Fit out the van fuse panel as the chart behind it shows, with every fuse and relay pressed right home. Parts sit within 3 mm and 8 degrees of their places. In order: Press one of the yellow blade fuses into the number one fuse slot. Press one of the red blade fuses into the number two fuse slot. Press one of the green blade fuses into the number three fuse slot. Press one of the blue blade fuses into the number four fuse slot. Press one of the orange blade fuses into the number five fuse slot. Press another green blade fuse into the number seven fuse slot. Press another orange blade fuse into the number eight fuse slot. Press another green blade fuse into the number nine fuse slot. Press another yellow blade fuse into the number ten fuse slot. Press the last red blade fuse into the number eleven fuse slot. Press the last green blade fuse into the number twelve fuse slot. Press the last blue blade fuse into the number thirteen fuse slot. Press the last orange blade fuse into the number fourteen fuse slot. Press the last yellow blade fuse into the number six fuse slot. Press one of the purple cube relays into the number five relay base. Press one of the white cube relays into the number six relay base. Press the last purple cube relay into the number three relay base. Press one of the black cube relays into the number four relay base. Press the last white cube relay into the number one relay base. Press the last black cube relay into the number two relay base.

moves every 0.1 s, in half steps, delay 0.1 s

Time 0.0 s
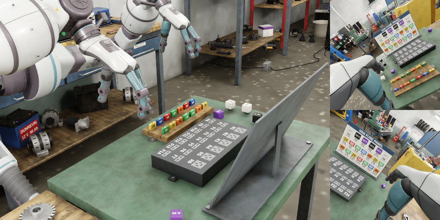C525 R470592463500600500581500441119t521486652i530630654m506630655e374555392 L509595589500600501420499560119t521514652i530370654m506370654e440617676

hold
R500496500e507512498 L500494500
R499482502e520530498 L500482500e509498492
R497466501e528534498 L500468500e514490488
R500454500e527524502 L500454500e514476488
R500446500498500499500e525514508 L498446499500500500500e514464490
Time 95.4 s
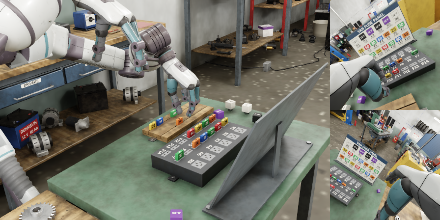C525 R470564463500600500581501441119t521486652i530630654m506630655e387561397 L510629534501600500417501556006t521462653i524423655m509447587e455623651

L479504588501506503500e421588513
L476508602501506503500m499499502e410580518
L476520602504506501500e407560528
L478532590504506501500m500499502
L486542557504504501500m500499501
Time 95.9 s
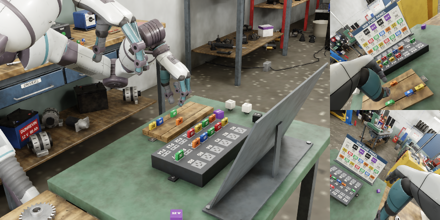C525 R470564463500600500581501441119t521486652i530630654m506630655e387561397 L504631558501600500421501561007t521462653i524422655m508447592e432641656

L495548523m500499501
L501544504
L500536500
L500524500
L500516500
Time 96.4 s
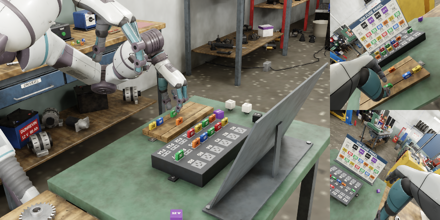C525 R470564463500600500581501441119t521486652i530630654m506630655e387561397 L503642563500600501422499563008t521462653i524422655m508446593e424646657

hold
hold
hold
Lt501497500i500503500
L498502499t500495500i500504500
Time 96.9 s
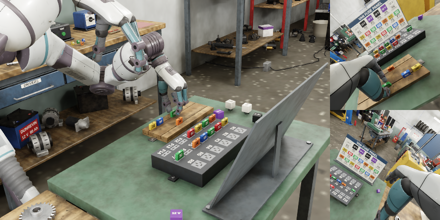C525 R470564463500600500581501441119t521486652i530630654m506630655e387561397 L503643563500600501422499562007t521462653i524422655m508446593e423646657

Lt500495500i500505500
Lt500495500i500505500
Lt500495500i500505500
Lt500496500i500505500
Lt500498499i500502499
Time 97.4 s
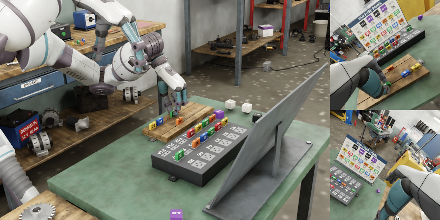C525 R470564463500600500581501441119t521486652i530630654m506630655e387561397 L502643563500600501422499562000t521455654i524429656m508446593e423646657

Lt501493497i501508497m500500498
Lt502487495i503514495m500501496
Lt502484494i503516494
L499492502t502485495m500500496
L499472502m500500496
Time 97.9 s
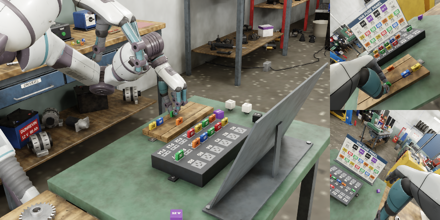C525 R470564463500600500581501441119t521486652i530630654m506630655e387561397 L503643563500600501422499562000t522453652i525430655m508447589e423646657

L501450498m500500496
L500430492500498500500m500500496
L503428471500496500500
L506440441500494500500m500500496
L509462413498494499500e589450471
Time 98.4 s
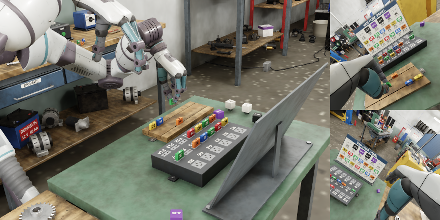C525 R470564463500600500581500441119t521486652i530630654m506630655e387561397 L503627557500600501420500560000t521453652i525430655m508446583e438636656

L510482396498494499500m500499497e591436472
L510496396498496499500e586410485
L507500410498496499500e575410488
L506500422496496499500m500499498e558460464
L508500421496496499500
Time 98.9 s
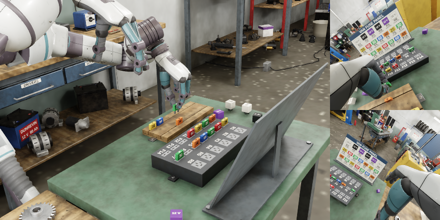C525 R470564463499600500581501441119t521486652i530630654m506630655e387561397 L506625533501600501417500556000t521453652i525430655m509445580e459618650

L509502411496496501500
L509502404496496499500
L508502402499496497500
L505502409499494497500
L505512432
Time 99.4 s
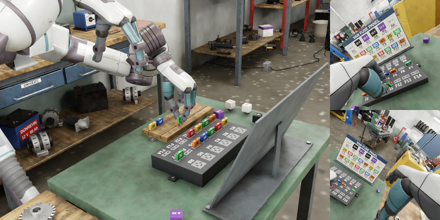C525 R470564463499600500581501441119t521486652i530630654m506630655e387561397 L508626509501600500415501552000t521453652i525430655m509444578e471628622

L502522459498498499500
L501526484
L499524496
L499520502
L499514502t504486496
